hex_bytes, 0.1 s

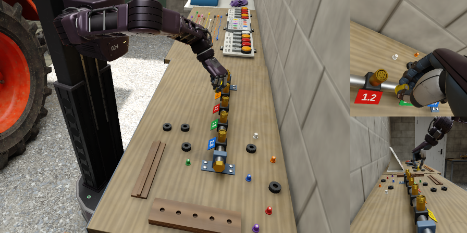R 158 497 847, 0 100 0, 77 0 -64, 5, tips 13 31 105, 20 49 105, 5 48 106, -8 35 50, -18 34 45. Base. Camera 1495, 0 60 80, 100 0 0

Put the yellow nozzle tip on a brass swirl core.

800800800800800800FFF8008008008008008008008008008008008008008008008307D6866
